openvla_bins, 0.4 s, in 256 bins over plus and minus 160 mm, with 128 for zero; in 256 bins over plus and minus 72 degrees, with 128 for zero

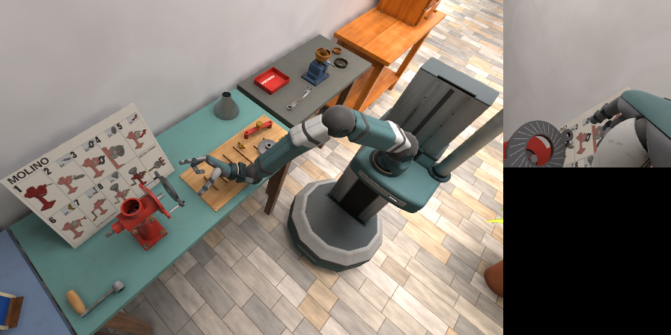R -199 32 921, -77 52 -38, -49 -86 -17, 73, tips 15 -13 122, 15 106 124, 6 44 74. Base. Camera 944, 9 -55 -83

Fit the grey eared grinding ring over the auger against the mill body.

118 132 114 135 126 132 192 128 128 128 128 128 128 128 128 128 128 128 128
